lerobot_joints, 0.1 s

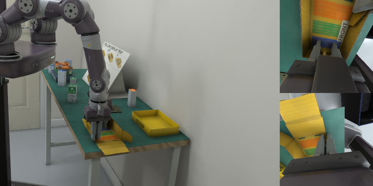R joints 4 50 29 86 0 16 -124, 444 -218 829, -1 0 -100, -86 -51 1, 9. L joints -36 58 27 70 9 18 -32, 432 -96 815, 7 -11 -99, -86 -51 0, 35. Torso joints 782. Base. Camera 669 -1253 1367, -6 95 -31, 99 10 10
{"right_j1.pos": 4.2, "right_j2.pos": 49.8, "right_j3.pos": 28.7, "right_j4.pos": 86.5, "right_j5.pos": -0.2, "right_j6.pos": 15.7, "right_j7.pos": -124.5, "right_grip.pos": 10, "left_j1.pos": -36.0, "left_j2.pos": 58.4, "left_j3.pos": 26.6, "left_j4.pos": 70.2, "left_j5.pos": 9.1, "left_j6.pos": 18.3, "left_j7.pos": -31.6, "left_grip.pos": 38, "t1.pos": 781.8, "forward.pos": 0.0, "left.pos": 0.0, "turn_left.pos": 0.0}

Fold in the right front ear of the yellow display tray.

{"right_j1.pos": 4.1, "right_j2.pos": 49.6, "right_j3.pos": 28.8, "right_j4.pos": 86.6, "right_j5.pos": -0.5, "right_j6.pos": 15.2, "right_j7.pos": -124.0, "right_grip.pos": 52, "left_j1.pos": -36.0, "left_j2.pos": 59.3, "left_j3.pos": 26.7, "left_j4.pos": 69.6, "left_j5.pos": 9.1, "left_j6.pos": 17.6, "left_j7.pos": -31.6, "left_grip.pos": 38, "t1.pos": 781.3, "forward.pos": -0.1, "left.pos": 0.1, "turn_left.pos": 0.0}
